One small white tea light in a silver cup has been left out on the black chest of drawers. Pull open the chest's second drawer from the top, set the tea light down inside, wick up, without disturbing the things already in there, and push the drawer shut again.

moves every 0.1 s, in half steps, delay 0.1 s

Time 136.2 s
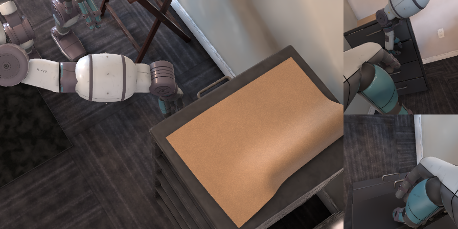C568 R509910411515576437528558576023t520536653i530579654m506580654e390825421 L428885499506592461430532564119t522514652i530370654m506370654e340818627

Rt498498500
Rt499498500
R501500497
R502500495
R504500494
R505500491t499498501
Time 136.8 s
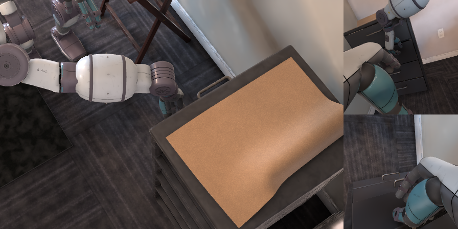C568 R509910410515576437528558576023t521537653i530579654m506580654e390825421 L428885499506592461430532564119t522514652i530370654m506370654e340818627

R507500491
R507500491
R505500491
R505500491
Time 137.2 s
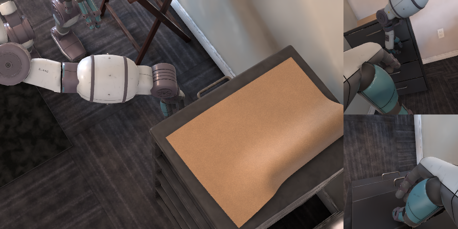C568 R510910408515576437528558576022t521537654i530579654m506580654e391824422 L428885499506592461430532564119t522514652i530370654m506370654e340818627

R505500491
R498502501
hold
Rt497496500
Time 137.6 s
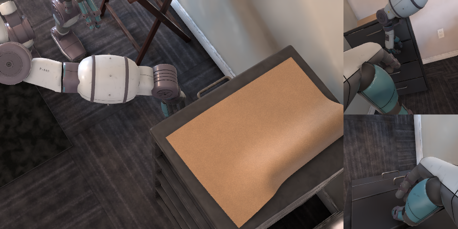C568 R510910408515576437528558576022t521537654i530579654m506580654e391825422 L428885499506592461430532564119t522514652i530370654m506370654e340818627

hold
hold
hold
R495496504t499493500i500504500m500504500
R489492511t499489499i500507500m500507500
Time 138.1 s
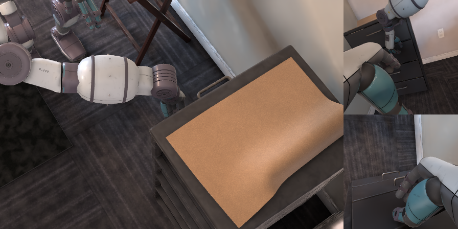C568 R510910408515576437528558576023t521536653i530579654m506580654e391825422 L428885499506592461430532564119t522514652i530370654m506370654e340818627

R478488520t500488499i500510500m500510500
R466484529t501491500i500511500m500511500
R454478536t501492500i500511500m500511500
R447472545t501494500i500509500m500509500
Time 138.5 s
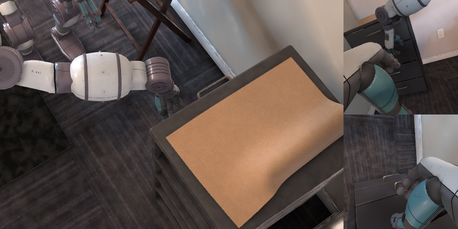C568 R503905414515576436528558576051t521522653i530593654m506593654e383826418 L428885499506592461430532564119t522514652i530370654m506370654e340818627

R443470547t501496500
R445472546
R452476541
R461480533e471498486
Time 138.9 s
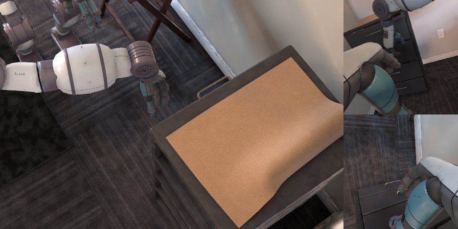C568 R493900423516576436528558576060t521518653i530598654m506599654e374827414 L428885499506592461430532564119t522514652i530370654m506370654e340818627

R474486521e483494490
R483492511
R494496507
R499500503
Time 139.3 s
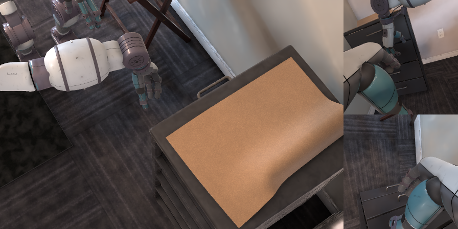C568 R487897427515576436528558576060t521518653i530598654m506599654e369826412 L428885499506592461430532564119t522514652i530370654m506370654e340818627

hold
hold
hold
hold
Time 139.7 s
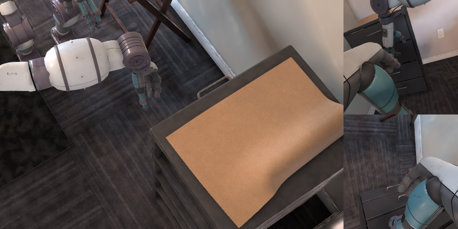C568 R487897427515576437528558576060t521518653i530598654m506599654e370827412 L428885499506592461430532564119t522514652i530370654m506370654e340818627

hold
hold
hold
hold
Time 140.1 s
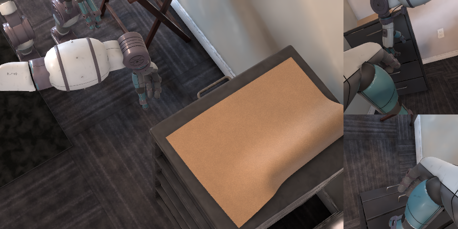C568 R487897427515576437528558576060t521518653i530598654m506599654e370827412 L428885499506592461430532564119t522514652i530370654m506370654e340818627

done
